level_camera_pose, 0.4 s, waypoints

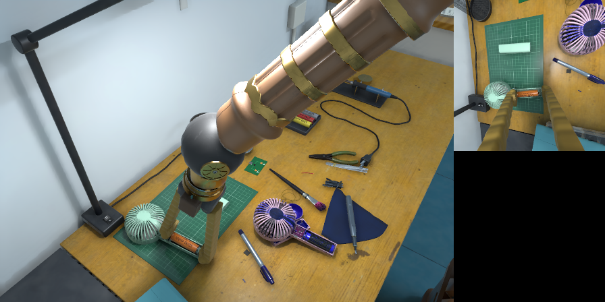R -96 664 426, -22 97 12, 85 25 -47, 74. Camera 1461, -1 69 73, 100 2 0
R476666357478597512585525453074

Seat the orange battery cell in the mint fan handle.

R476667357484598509586518452068
